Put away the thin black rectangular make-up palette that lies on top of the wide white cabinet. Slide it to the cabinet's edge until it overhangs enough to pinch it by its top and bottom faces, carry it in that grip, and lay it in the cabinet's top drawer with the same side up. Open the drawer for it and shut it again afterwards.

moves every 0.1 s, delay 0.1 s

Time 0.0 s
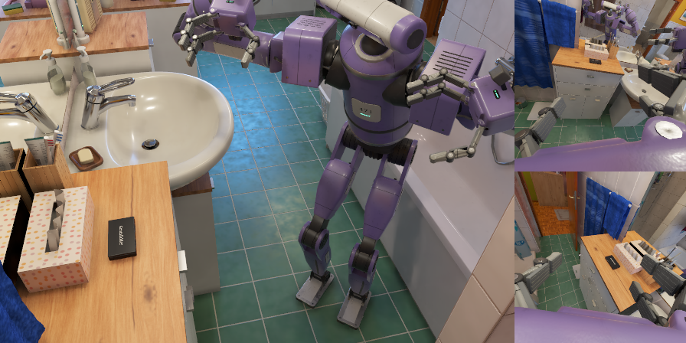C541 R471612475471541413405500532128e444640576 L573621426407536498481456588128e691654447

hold
R499500497500499499500 L498503500499501500500
R498500493501498496491 L496509499496502500492
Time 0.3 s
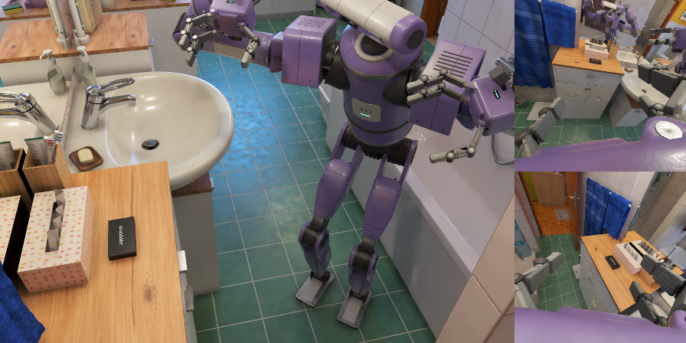C541 R471612475471541413405500532128e444640576 L573621426407536498482456588128e691654447

R496500484502496492500 L492519498493505500500
R494500475503494488485 L488530498489508500485
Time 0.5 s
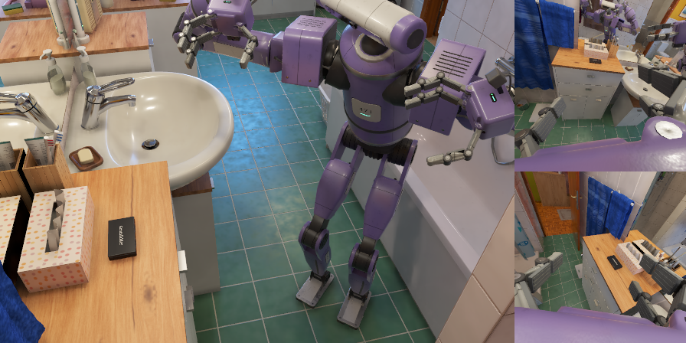C541 R470612472477544413404506529119e444639576 L571625426407536500485461591128e691656447

R493501470503492486500 L484536497486510500500
R492501468503491485491 L483539497485510500480
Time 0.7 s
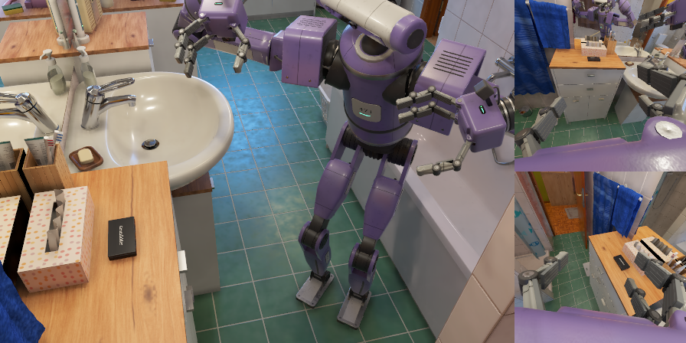C541 R469612467484547413404513525111e444637576 L568631425407536502490469595122e691657447

R491500468503491484500 L483540497485510500500
R491500468502491484492 L484539498485510501494
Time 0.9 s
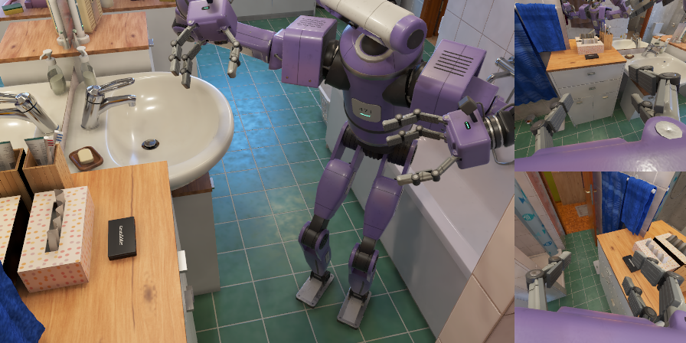C541 R467612459496551414405523519103e445632575 L564640425407537506498480598106e690660446

R491502469501493484500 L484540497485510500500
R490504472500494485493 L483540497485510500493
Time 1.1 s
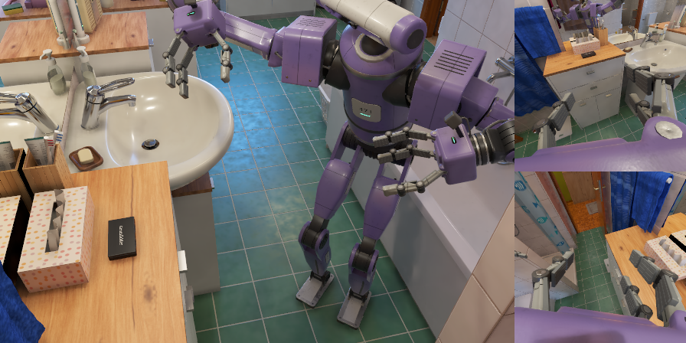C541 R466613452508553415407535513096e446626575 L561649424407537509506492599100e689664445

R488505475499496486500 L483539497485511500500
R487507477498498486494 L483539497485511500494
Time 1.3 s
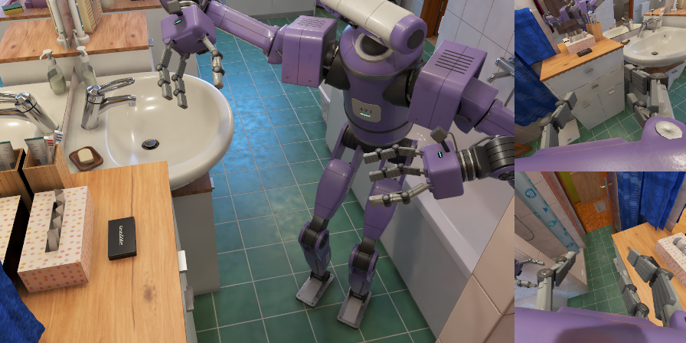C541 R463614446518552416411545509090e448618575 L557658423408538512515504599093e687667444

R486509479496501486500 L484539497485510500500
R485511481495503487495 L484539497485510500493
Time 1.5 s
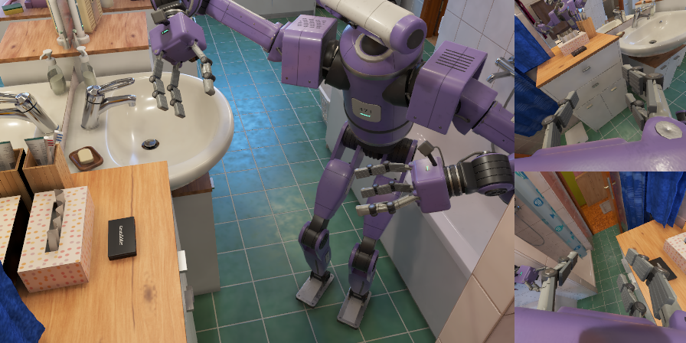C541 R461615441524548416417555508084e450611574 L553667423409540516523515596088e684670441

R484513484495505487500 L483539497485510500500
R483515487494507487495 L482539497485510500494
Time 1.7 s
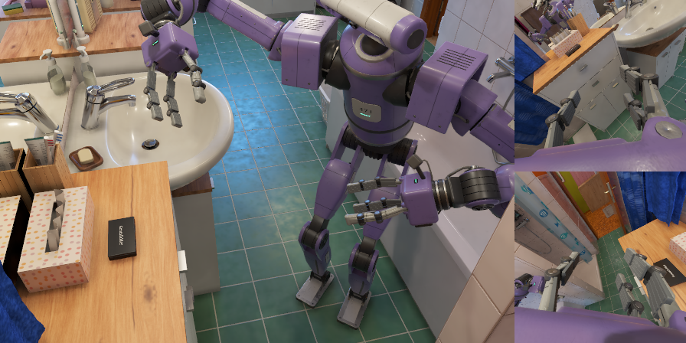C541 R457618437526543414423563508079e451609573 L549676422411541518531526591080e680674439

R483517490493509488500 L481537497485509500500
R483518492493510489495 L480535498484508500494
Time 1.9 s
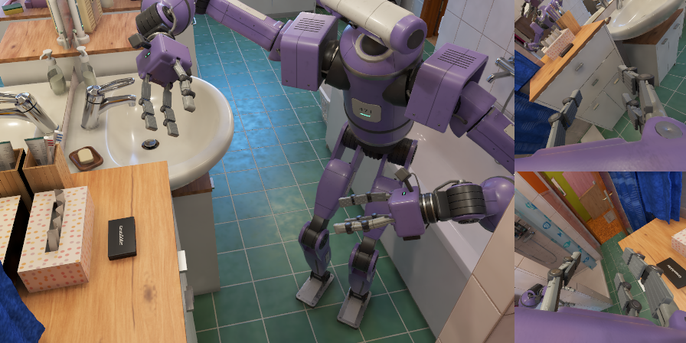C541 R454622435525536410430571509074e451610573 L545685421412543520537537585075e676679437

R482519494492511489500 L478532498484507500500
R482519494491512489495 L475529498485506501495
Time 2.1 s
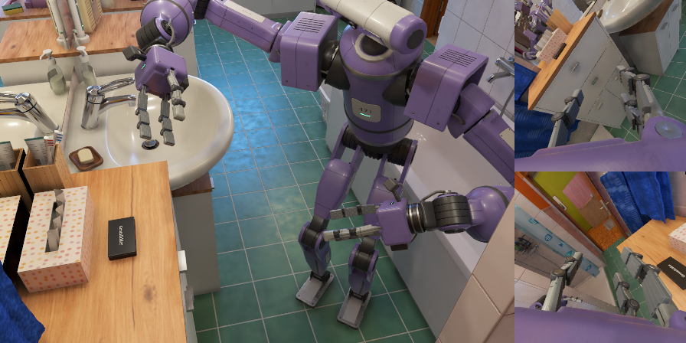C541 R450626433520529407437577511069e449614573 L540692421413546520543547577069e672683436

R482519494491513489500 L471526498485504502500
R483519494492513489495 L469523498484503503495
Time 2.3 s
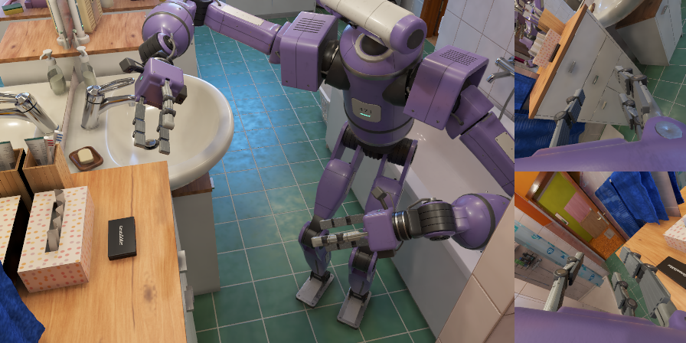C541 R446630431513521403445583510063e448620575 L534699420414547519545556569064e667687434

R486518494494511490500 L470518498486502504500
R488514495496509492500 L473512498489500504500
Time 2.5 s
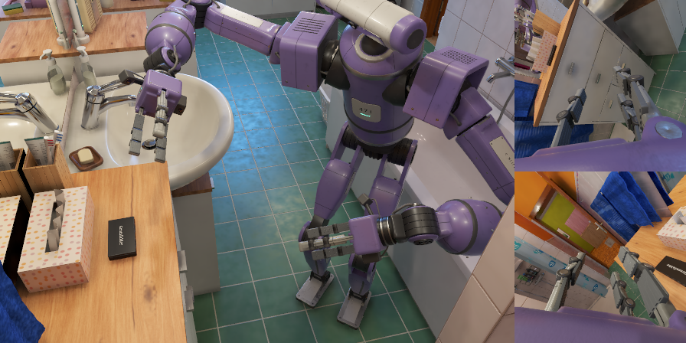C541 R442634430506515401454588510058e447622575 L527704420413547515546565561058e661692432

R488512496497508494500 L475509498490500504500
R489513496498507494497 L475508499490499504495
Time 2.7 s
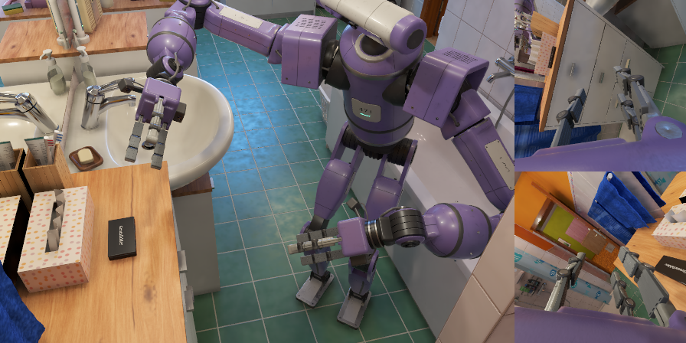C541 R439637429500511401460591511058e447622574 L521706419412545512544571555058e656695432

R489513496499507494500 L473507499490498504500
R489514496500507494500 L471506499490498505500
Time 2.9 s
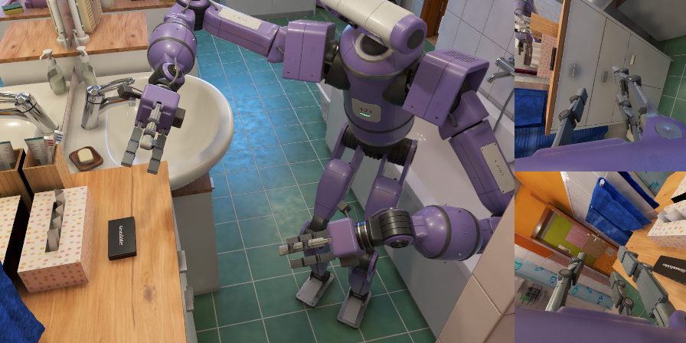C541 R437640428495510401465593511055e446622573 L515708419410543508541577549053e652699432

R489516495501508493497 L466505499489498506496
R488518493503509492500 L458504499487497508500
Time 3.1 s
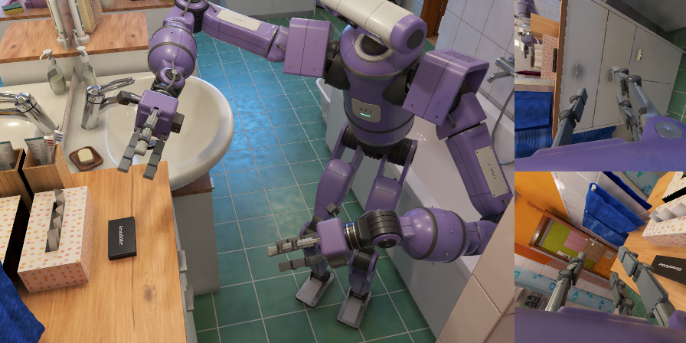C541 R434644426489511401472595513052e445624571 L506710419408539502537583541049e643705433

R487519492505508491497 L451503499486496510495
R486520492507508491500 L449502499485495510500
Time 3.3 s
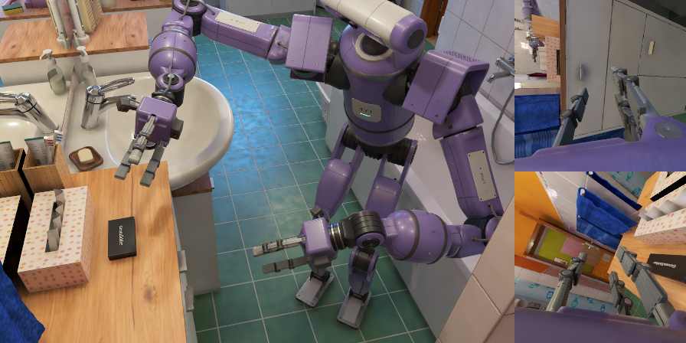C541 R432647425484514402477596517050e444625569 L498711418406534497531588535047e639708434

R487521492509507491500 L449501499485494510496
R488520491510506491500 L449502498485494510500
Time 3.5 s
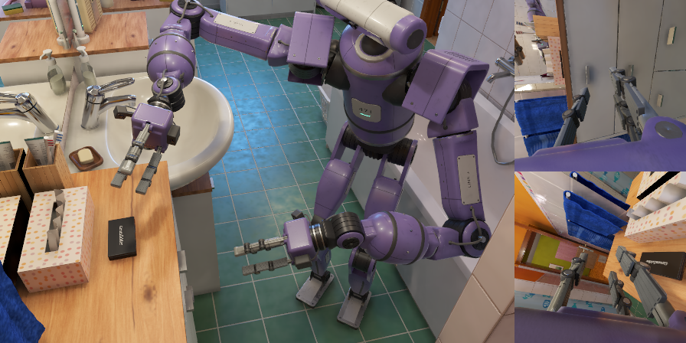C541 R429651423480520404485596524049e443626566 L486711418404527490524594525042e628715437

R489520490512505491500 L451502498486495510497
R489520490515505491500 L457502499488495508500e457517528
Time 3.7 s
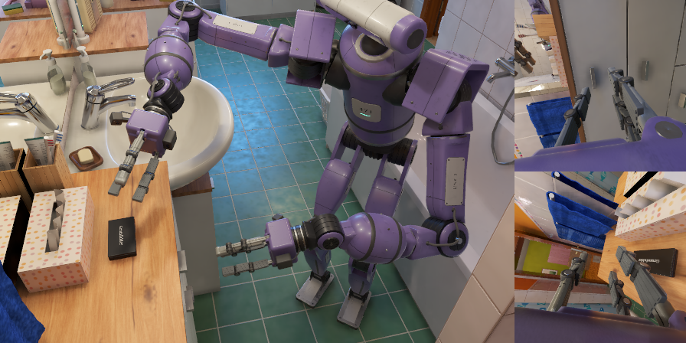C541 R426656421477530407493594532049e442626563 L475712418403518484516598514038e617720443

R490520489516504491497 L467502499490496506500e464514529
R491520489516503492500 L479501498494497505500e476509521
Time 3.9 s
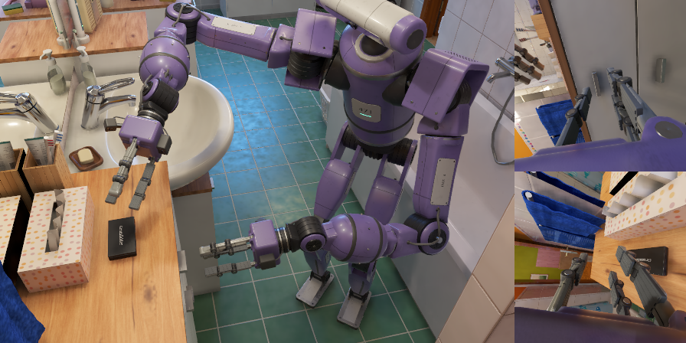C541 R423660418477542412500590543049e441626558 L466712418403511480510599506037e608723448

R491520489517504492496 L490501498497498503500e487505512
R491520489517504491500 L497501498
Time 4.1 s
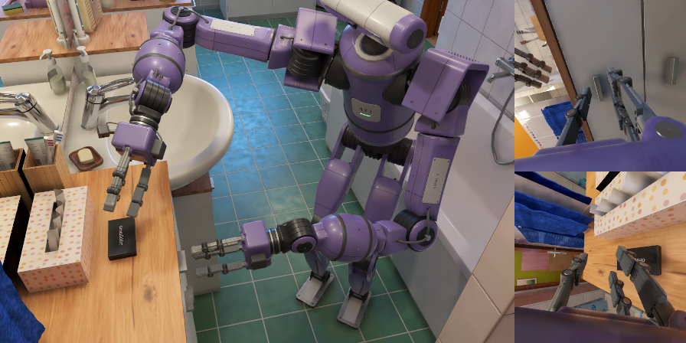C541 R421666415478557421508582557048e440627548 L462713417403507478507600501037e601726453

R491518489515503492500
R491517490513503493500
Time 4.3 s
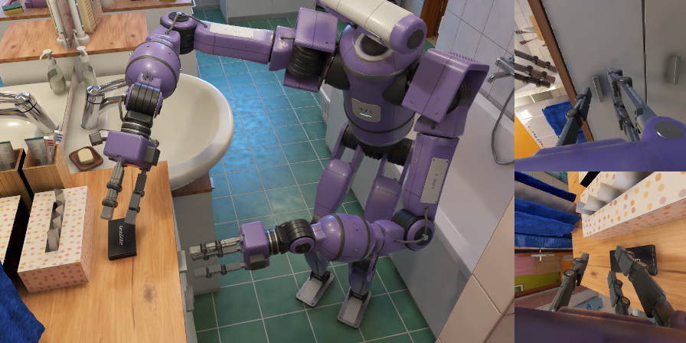C541 R419669413480565427514576564045e440627544 L462713417403507478507600501037e601726453

R493513492511503495500
R495508495507502497500
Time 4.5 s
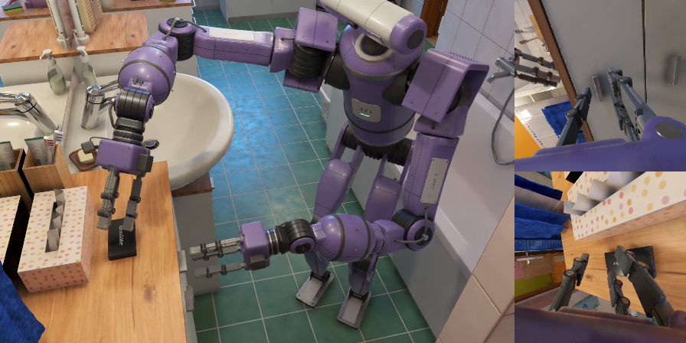C541 R417672411482573434519568571045e440628537 L462713417403507477507600501037e601726454

R497504498503501498500
R499502500
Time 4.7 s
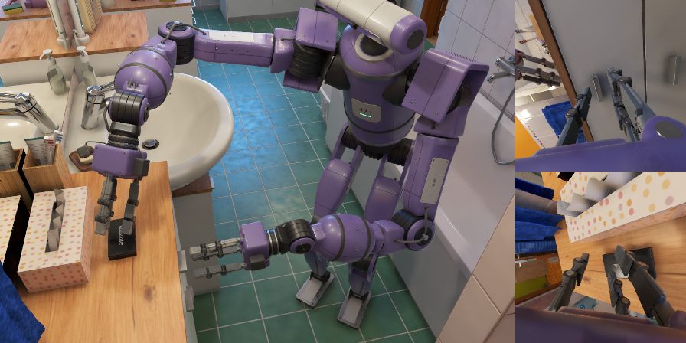C541 R416674410483577438521564574045e440629532 L462713417403507477507600501037e601726454

hold
hold
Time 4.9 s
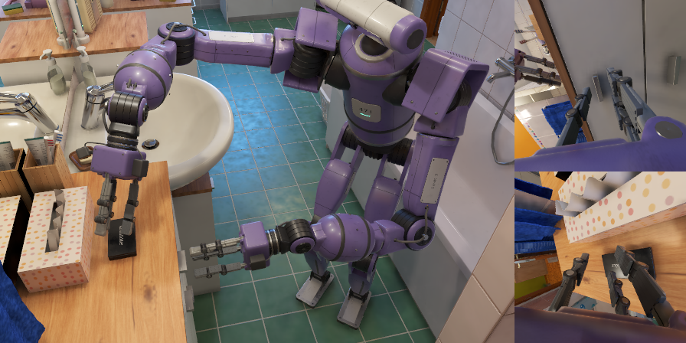C541 R416674410483577438521564574045e440629532 L462713417403507477507600501037e601726454

L497499500
L493499499e492500503
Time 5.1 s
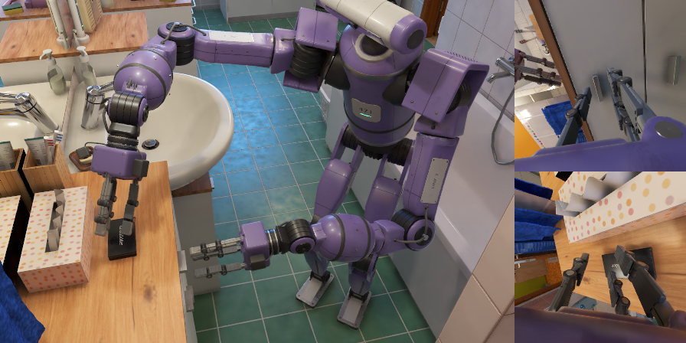C541 R416674410483577438521564574045e440629532 L462713417403507477507600501037e601726454

L488499498e486500506
L485500497e482499507
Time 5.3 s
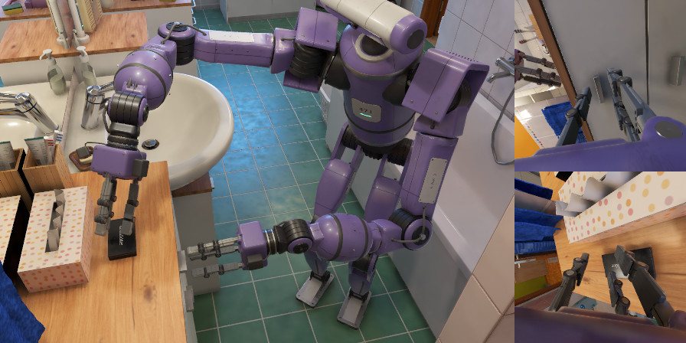C541 R416674410483576438521564574045e440629532 L460712417403507478507600501037e599726454

L485499496e482499506
L487499497500500500463e485498503
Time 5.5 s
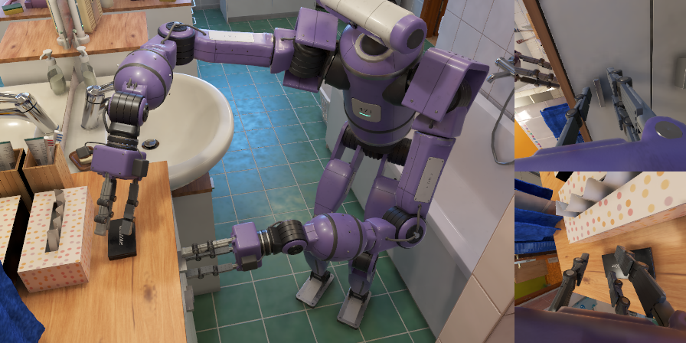C541 R416674410483576438521564573045e440629532 L456712416403507478507600501037e595725455

L490500498
L494500499
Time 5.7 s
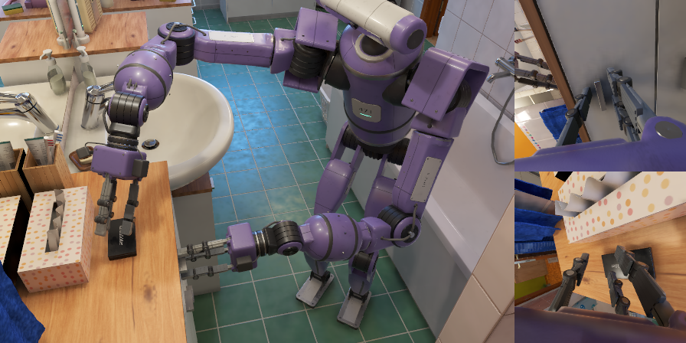C541 R417674410483576438521564574045e440629532 L454712415403506478506600501036e592725456

L494502499
hold
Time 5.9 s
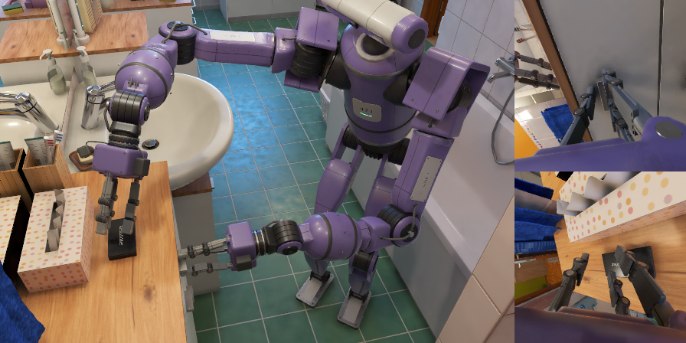C541 R417674410483576438521565573045e440629532 L453712415403506478506600501011e591725456

L495501499
hold
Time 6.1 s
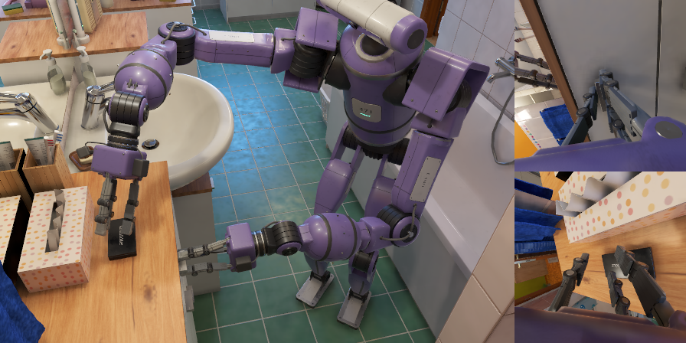C541 R417674410483576438521564573045e440629532 L453712415403505478505600502010e591725456

hold
hold
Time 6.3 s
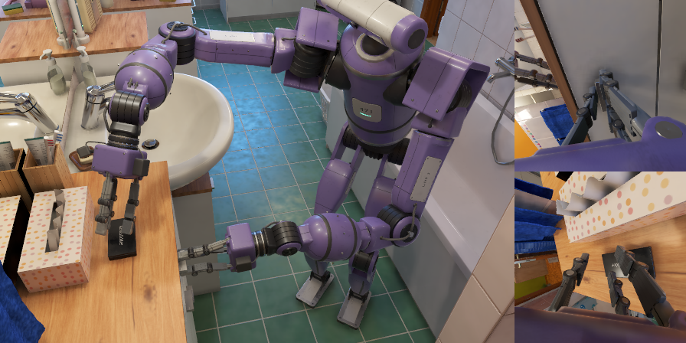C541 R417674410483576438521565573045e440629532 L453712415403505478505600502010e591725456

L498501499
L502501500
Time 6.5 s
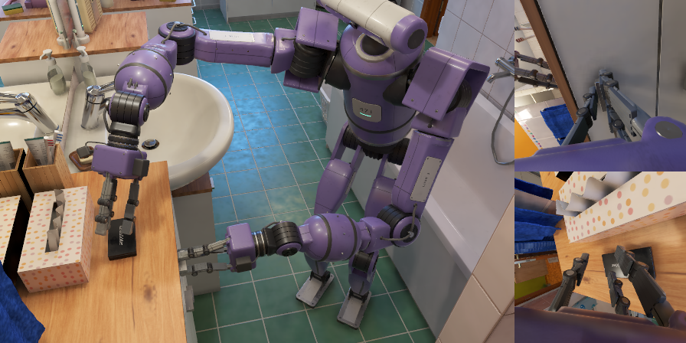C541 R417674410483576438521564573045e440629532 L453712415403505478504600502010e591725456

L509501502
L518501504
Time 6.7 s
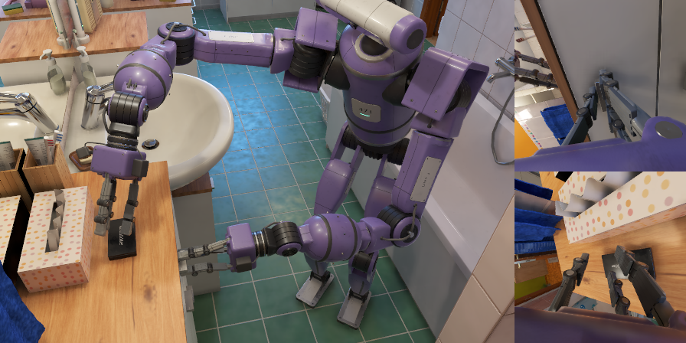C541 R416674410483576438521564574045e440629532 L454712415403505478504600502010e592725456

L526501505
L531501506
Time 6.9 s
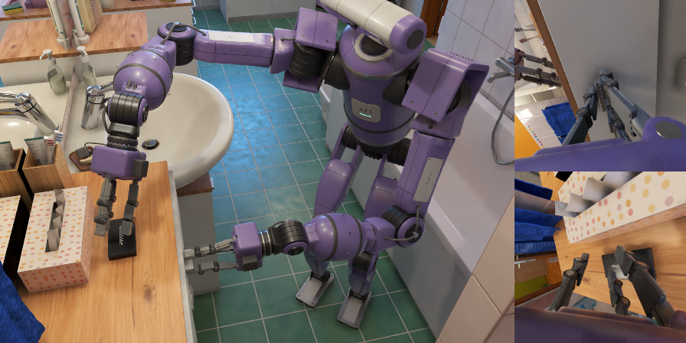C541 R416674410483576438521564574045e440629532 L459712417403505478505600502010e595726457

L535501507
L539502508
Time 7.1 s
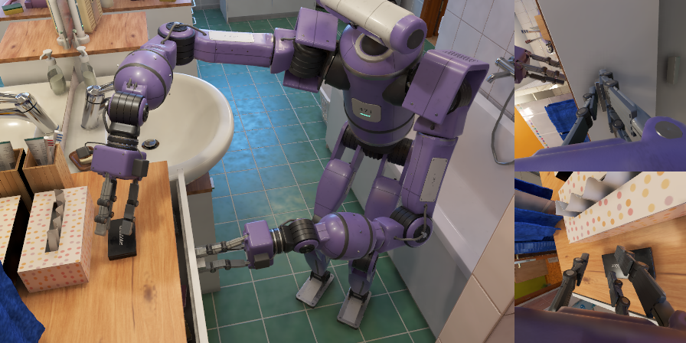C541 R416674410483576438521564573045e440629532 L466712418403505478505600502010e601728458

L541502508
L541502508
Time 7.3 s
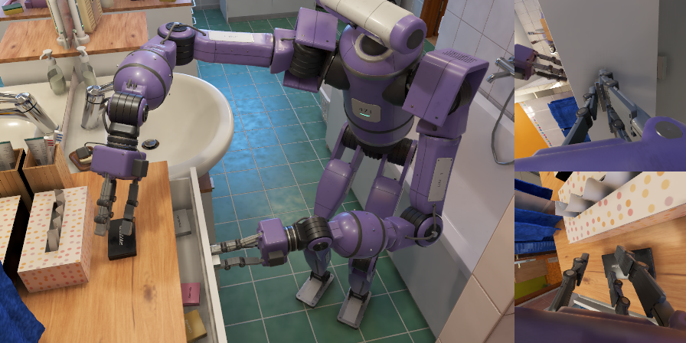C541 R416674410483576438521564573045e440629532 L477712421403505478504600502010e614731461

L540502508
L539502508
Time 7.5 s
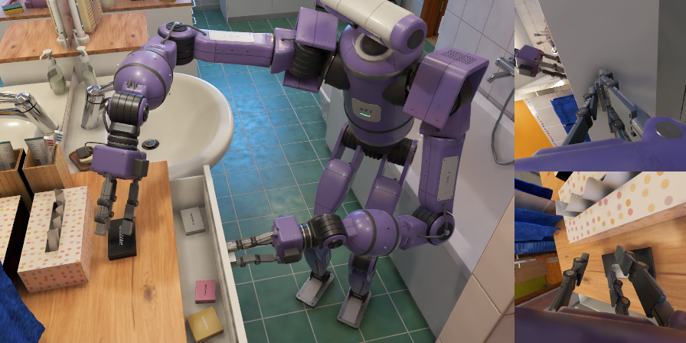C541 R416674410483576438521564573045e440629532 L484712422403505478504600502010e618731463

L537502507
L533502506
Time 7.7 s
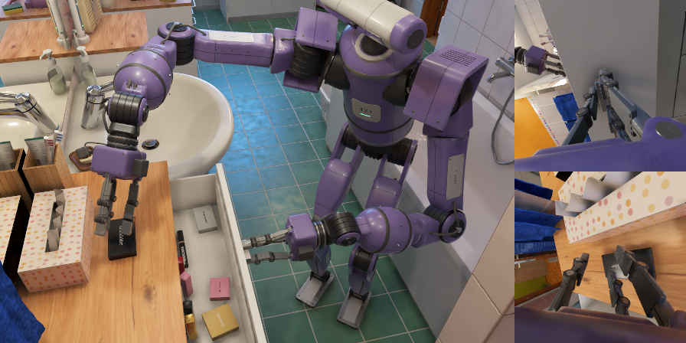C541 R416674410483576438521564573045e440629532 L493712425403504478504600501010e627731465

L526502504
L520502503
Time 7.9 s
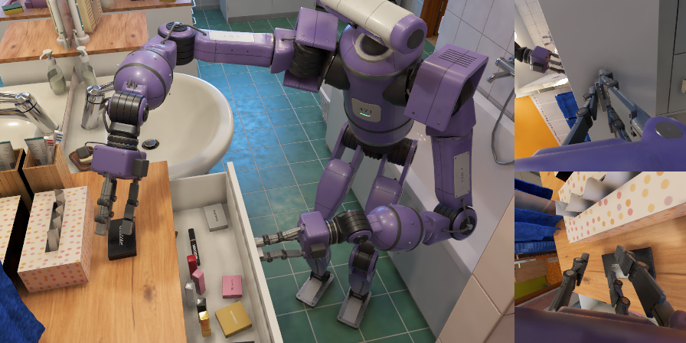C541 R416674410483576438521565573045e440629532 L501712426403504478504600501010e637729467

L513502502
L508502500
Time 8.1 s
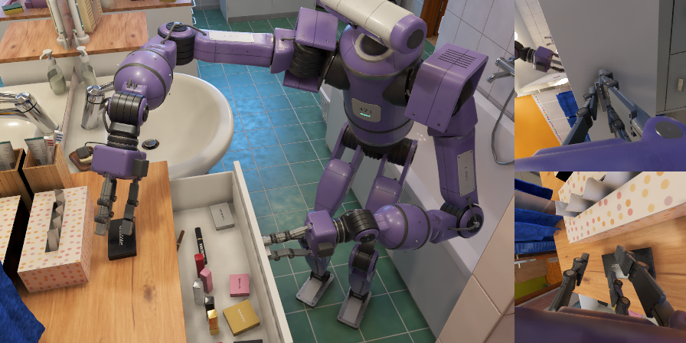C541 R416674410483576438521564573045e440629532 L503712427403504478504600501010e640729467

L504502499
L502502499
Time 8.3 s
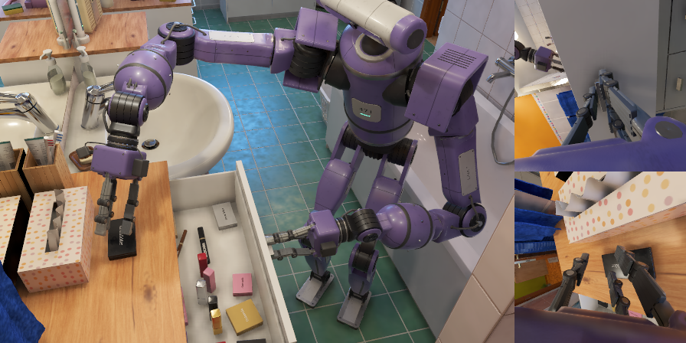C541 R416674410483576438521564573045e440629532 L505712427403504478504600501010e641729468

hold
hold
R502505498
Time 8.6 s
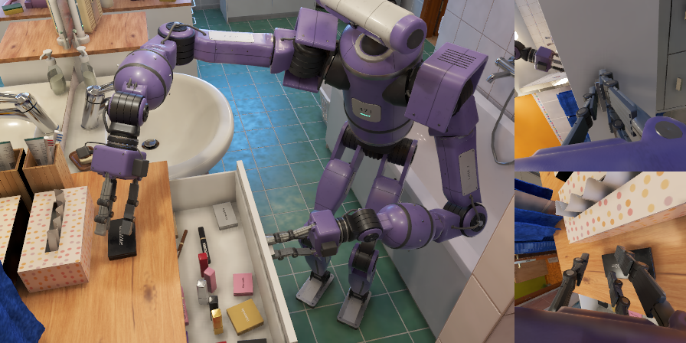C541 R416674410483576438521564573045e440629532 L505712427403504478504600501010e642729468

R504511496
R504514496
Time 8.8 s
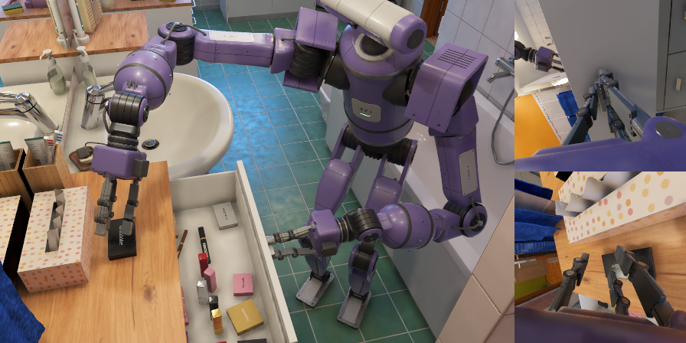C541 R417676410483576438521564573045e440630531 L505712427403504478504600501010e642729468

R503513497
R502510498500501500500
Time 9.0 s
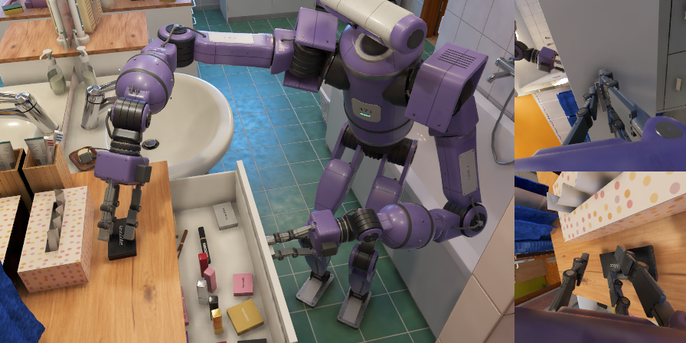C541 R418678409483577438521564574045e440631531 L505712427403504478504600501010e642729468

R503507498501503500500
R507507494501508500500
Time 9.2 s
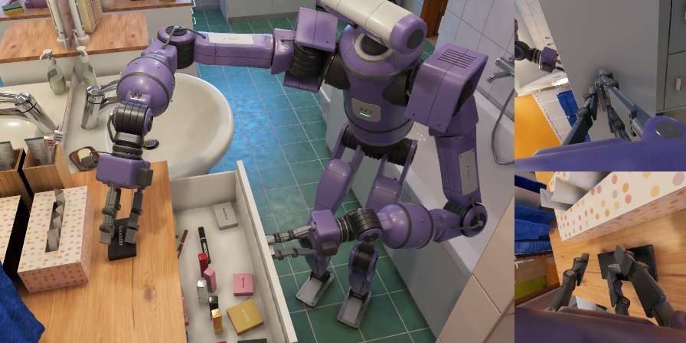C541 R418679409482576438522565573044e440631531 L505712427403504478504600501010e642728468

R511506490500514500500
R513503488500518500500
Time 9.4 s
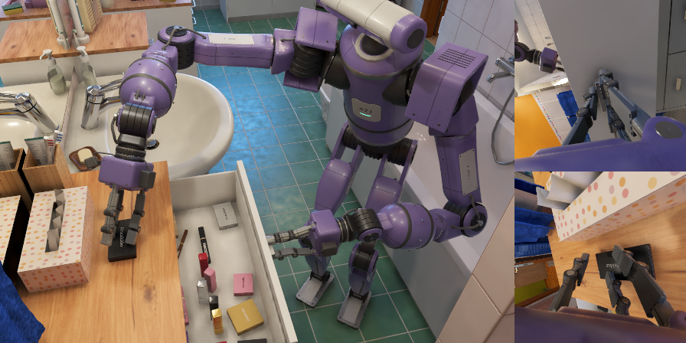C541 R419680408479577439525564572044e440631529 L505712427403504478504600501010e642728468

R514502489500519500500e505495476
R514501489500519500500e506496475
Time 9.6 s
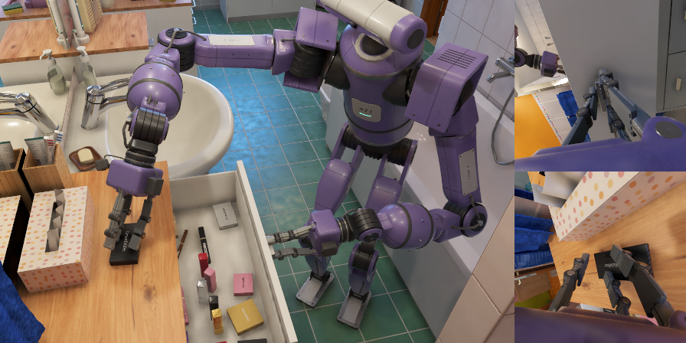C541 R422681406471577443535564568043e441631525 L505712427403504478504600501010e642728468

R514501489500519500500
R515502490500519500500
